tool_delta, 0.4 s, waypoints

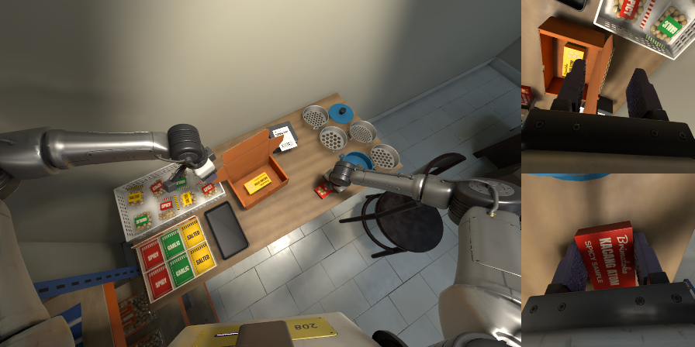R 320 779 255, 14 98 10, 59 0 -81, 54. L -178 549 221, 0 100 0, -66 0 75, 50. Base. Head -5 69. Camera 796, 0 93 37, 100 0 0

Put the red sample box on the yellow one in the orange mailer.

R503500480500500500497 L499499501 B500500500
